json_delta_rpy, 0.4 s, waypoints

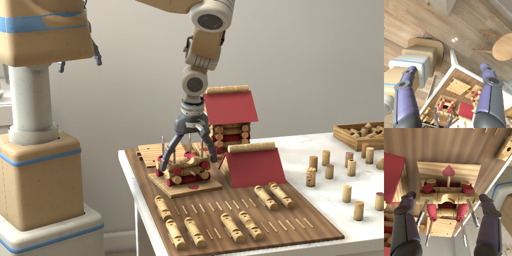R 336 -223 82, 4 17 -98, -98 21 0, 126, tips 0 -74 146, 0 74 147. L 299 301 270, 0 0 -100, 98 18 0, 126, tips 0 75 146, 0 -74 147. Base. Camera -611 -1517 658, 57 77 -29, 80 -60 -1

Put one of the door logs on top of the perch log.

{"right": {"position": {"x": -1.4, "y": -2.5, "z": -20.7}, "rotation": {"roll": 23.6, "pitch": -9.1, "yaw": -1.1}, "thumb": {"thumb_x": 0.0, "thumb_y": 0.8, "thumb_z": -0.1}, "index": {"index_x": 0.0, "index_y": 0.1, "index_z": 0.1}}, "left": {"position": {"x": 0.0, "y": -0.6, "z": 0.2}, "rotation": {"roll": 0.1, "pitch": 0.0, "yaw": 0.0}}, "base": {"forward": 0.0, "left": -0.1, "turn_left": 0.0}}
